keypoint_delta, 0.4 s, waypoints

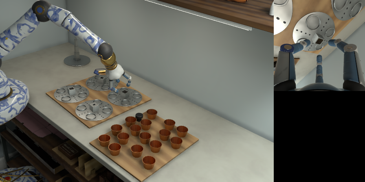R -52 824 1468, 28 89 36, 53 -46 71, 57, tips 0 -37 147, 32 18 146, -32 18 147. Base. Camera 917, 2 50 86, 100 -4 0

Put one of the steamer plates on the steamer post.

R507521503502501501511493502t500499500i500500500m500500500 B500500500
